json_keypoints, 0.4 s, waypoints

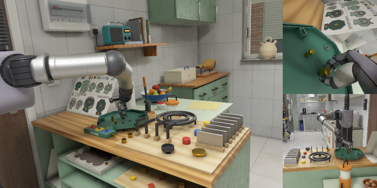R 550 -83 50, 7 2 -100, 48 87 5, 15, tips 13 25 104, 20 52 105, 5 52 105, -9 35 50. Base. Camera -231 -916 390, 74 65 -20, 65 -76 -8
{"arm": {"points": [541.6, -86.1, 169.2, 541.5, -98.6, 48.6, 558.5, -68.1, 50.5], "thumb": [12.5, 24.6, 104.3], "index": [20.1, 52.4, 105.1], "middle": [4.9, 51.8, 105.1], "ring": [-8.7, 35.1, 49.9]}, "base": [0.0, 0.0, 0.000]}

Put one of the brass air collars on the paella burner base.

{"arm": {"points": [541.2, -85.7, 159.2, 544.8, -91.6, 39.0, 554.5, -74.2, 40.0], "thumb": [13.6, 38.5, 100.3], "index": [19.1, 43.3, 102.1], "middle": [4.9, 47.3, 103.1], "ring": [-8.7, 35.9, 47.9]}, "base": [0.1, 0.1, 0.000]}
